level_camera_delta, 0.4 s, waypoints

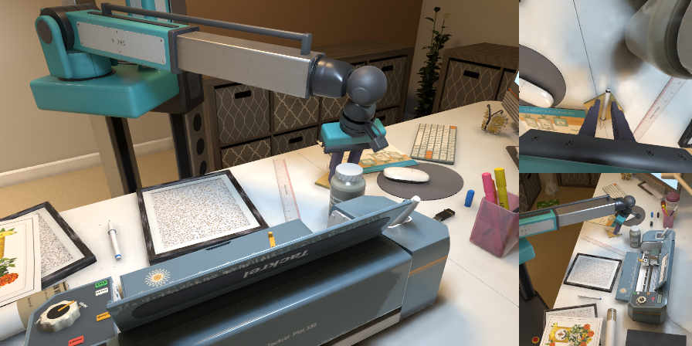R 179 447 765, -6 94 33, -98 0 -17, 25. Camera 473, -2 49 87, 100 3 0

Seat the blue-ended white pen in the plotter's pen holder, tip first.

R496489498500500501501
